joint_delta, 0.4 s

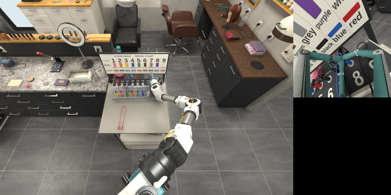R joints 30 69 -62 78 -14 -40 -83, 660 -703 1030, 73 -55 -41, -47 3 -88, 0, tips 0 0 166, 7 4 167, -6 2 166. Torso joints 533. Base. Head -42 57. Camera 23 -57 2044, 40 -35 -85, -66 -75 0

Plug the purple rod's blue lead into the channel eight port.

R494506501512496493506526t500479502i510507501m490508502 B500500500 E500500
